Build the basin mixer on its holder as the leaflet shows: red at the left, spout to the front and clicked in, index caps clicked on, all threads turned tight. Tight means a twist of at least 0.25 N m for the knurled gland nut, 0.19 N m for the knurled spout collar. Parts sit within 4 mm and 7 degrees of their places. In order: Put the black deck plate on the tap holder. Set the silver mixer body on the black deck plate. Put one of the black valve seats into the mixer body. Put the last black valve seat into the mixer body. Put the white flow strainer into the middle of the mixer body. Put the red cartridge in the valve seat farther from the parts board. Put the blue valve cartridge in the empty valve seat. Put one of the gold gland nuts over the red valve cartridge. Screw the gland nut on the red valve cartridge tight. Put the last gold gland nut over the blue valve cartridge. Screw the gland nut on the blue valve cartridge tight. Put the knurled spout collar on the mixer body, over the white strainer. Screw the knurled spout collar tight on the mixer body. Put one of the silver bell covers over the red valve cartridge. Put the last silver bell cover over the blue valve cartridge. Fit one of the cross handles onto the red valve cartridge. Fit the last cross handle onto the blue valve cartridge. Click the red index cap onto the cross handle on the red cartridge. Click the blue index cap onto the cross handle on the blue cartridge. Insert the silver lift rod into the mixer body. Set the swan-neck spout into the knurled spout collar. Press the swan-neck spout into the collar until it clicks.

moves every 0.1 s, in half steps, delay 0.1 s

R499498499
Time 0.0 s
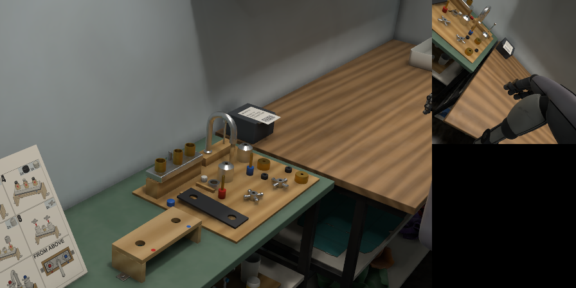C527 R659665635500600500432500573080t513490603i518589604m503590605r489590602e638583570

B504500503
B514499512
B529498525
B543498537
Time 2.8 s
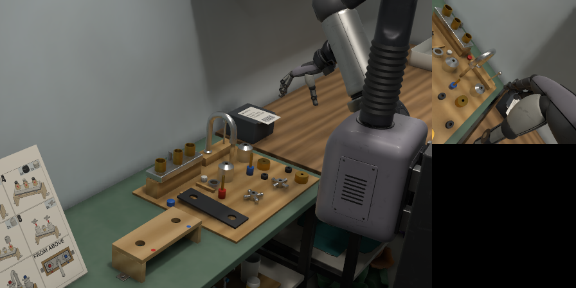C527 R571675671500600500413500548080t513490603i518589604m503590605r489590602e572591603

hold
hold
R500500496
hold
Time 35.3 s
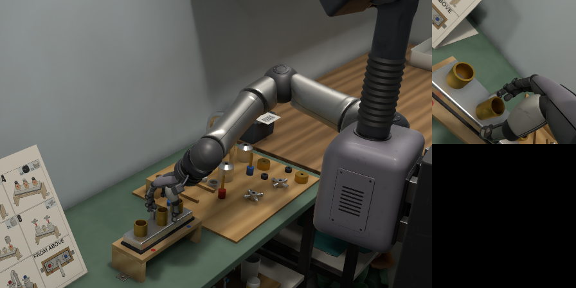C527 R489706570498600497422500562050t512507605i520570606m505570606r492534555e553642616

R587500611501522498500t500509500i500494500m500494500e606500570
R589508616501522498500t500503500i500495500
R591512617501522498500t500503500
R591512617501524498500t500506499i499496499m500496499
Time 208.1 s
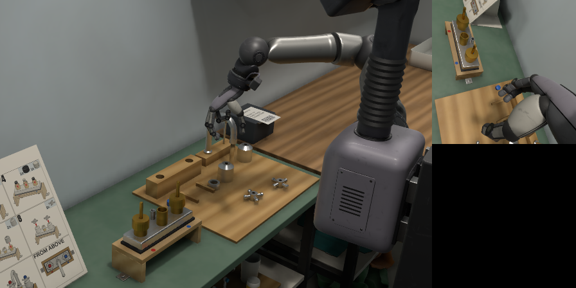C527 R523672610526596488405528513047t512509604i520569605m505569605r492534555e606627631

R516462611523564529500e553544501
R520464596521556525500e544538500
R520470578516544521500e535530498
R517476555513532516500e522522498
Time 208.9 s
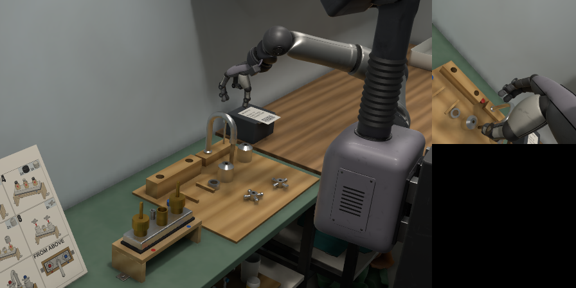C527 R526664637500600500421500561047t512509604i520569605m505569605r492534555e618638631

hold
hold
R496510499t500503500i500499500m500499500
R493524502t501508500i500496500m500497500r500500499
R488556506t500504500i500498500m500498500r499500500
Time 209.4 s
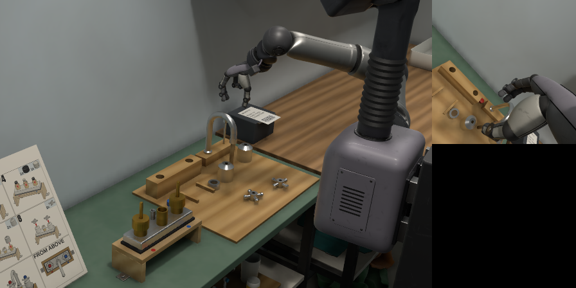C527 R526664637500600500421500561046t512510604i520569605m505569605r492534555e618638631

R485584509t500499500i500501500m501500500
R481610511i500502500m500501500r500500501
R481624511i500501500
R480632512
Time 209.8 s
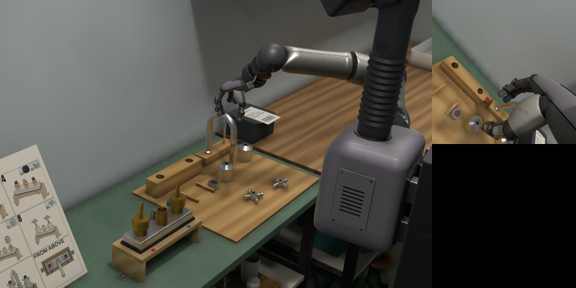C527 R524677639500600500421500561044t512511604i520568605m505568605r491534555e617640632

R480634512
R480634512
R481634511
R481628511
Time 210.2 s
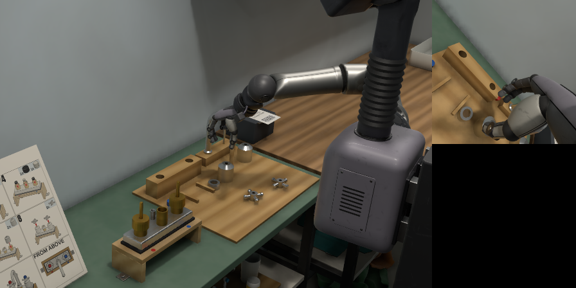C527 R520698641500600500421500561044t512511604i520568605m505568605r492534556e614642633

R482620509e460526509
R487600507e462524505
R491576505
R493546502
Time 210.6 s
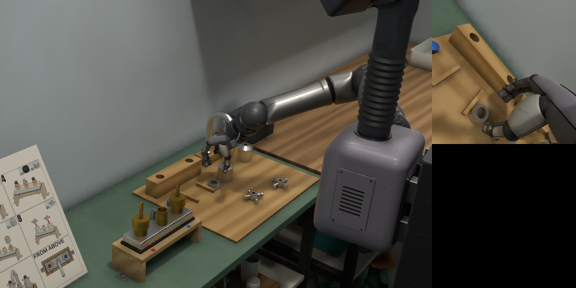C527 R518717643501600500421501561044t512511604i520568605m505568605r492534556e608645634

R497522500
hold
hold
hold
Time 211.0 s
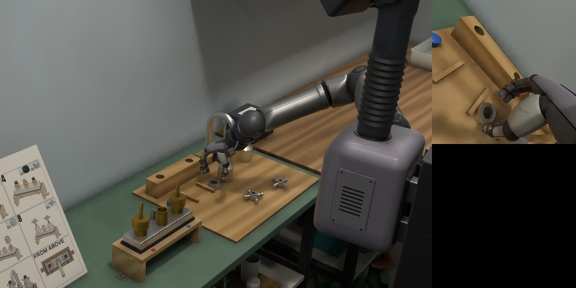C527 R517721643500600500421500561044t512511604i520568605m505568605r492534556e605647634

R501516498
R501532498
R501542498
R501540498
R501528498
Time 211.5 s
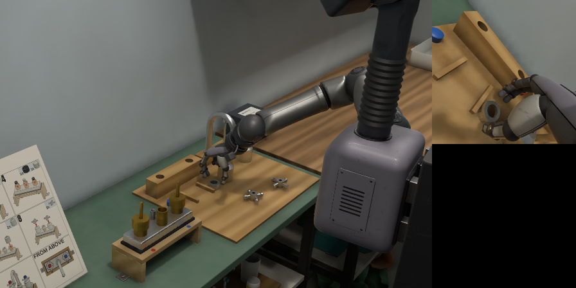C527 R517725643500600500421500561044t512511604i520568605m505568605r492534556e604647634

hold
hold
hold
hold
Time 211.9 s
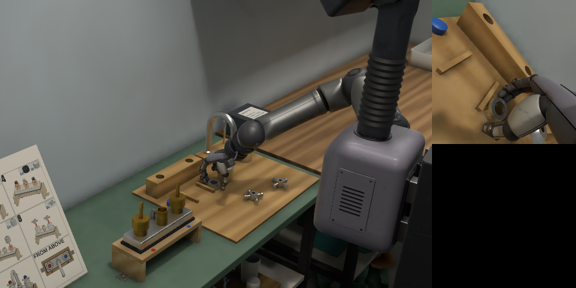C527 R518728643500600500421500561044t512511604i520568605m505568605r492534556e603649634

Rt500505500i500495500m500495500
hold
Rt500505500i500495500m500495500
Rt500504500i500495500m500495500
Rt500504500i500494500m500495500
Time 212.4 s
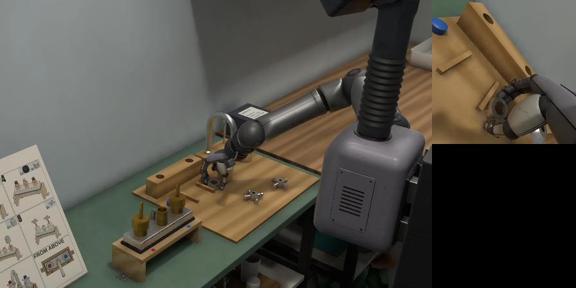C527 R518728643500600500421500561036t513515604i520563606m505564605r492534556e603649634

Rt500504500i500494500m500495500
Rt500500499i500499500m500499500
Rt500506499i500498499m500498499r500500499
Rt501512497i499495498m500496498r500500497
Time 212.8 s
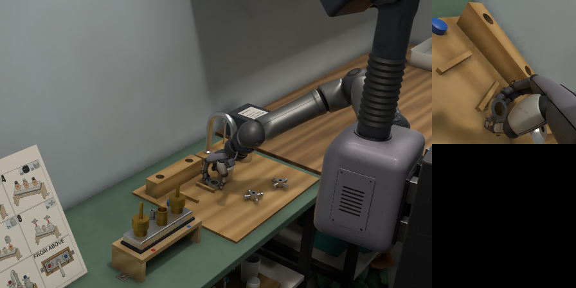C527 R518728643500600500421500561030t512516605i520559606m505560606r492534556e603649634

Rt501515497i499493498m500494498
R500488497500498500500
R500468497500494500500t501514497i499493499m500493498r500500498
R498442493500484500500r500500498
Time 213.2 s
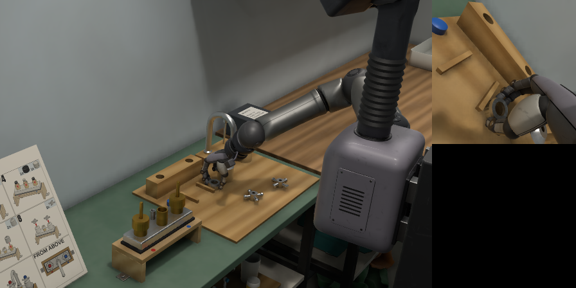C527 R518728643500600500421500561028t513518604i520559605m505560605r492534553e603648634

R494418485500470500500r500500498
R488404470500460500500r500500498
R482404452500452500500
R474412433500450500500r500500498
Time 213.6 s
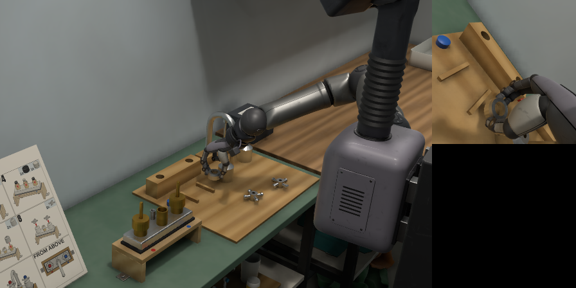C527 R517718641500600500414500551028t513518604i520559605m505559605r492534551e607645634

R468424412500450500500
R462434400500450500500
R458440389500448500500r500501499e466480501
R456444385500448500500
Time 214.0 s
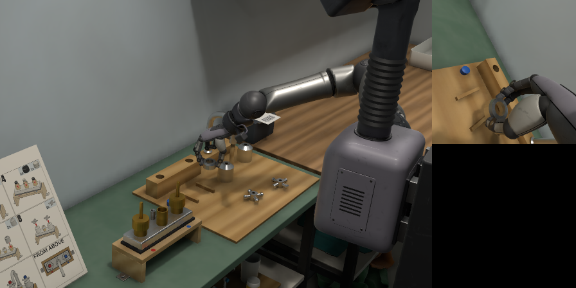C527 R512705630500600500404500526028t513518604i520559605m505559605r492534549e607641634

R456446382500448500500
R454448381499448502500
R454448381499450502500r500501499
R454446381499450502500
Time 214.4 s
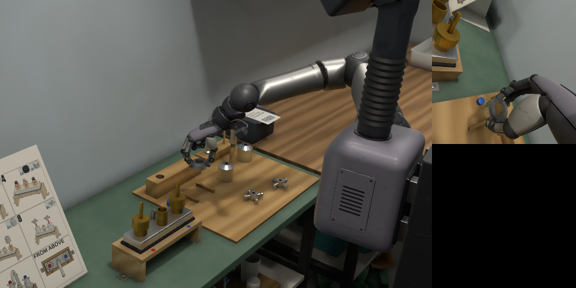C527 R506697612500600500400500499028t513518604i520559605m505559605r492535548e599637634

R456446382500450500500
R456448382498448499500e423474481
R456448382500448500500e419478476
R456454385498448499500e420484474
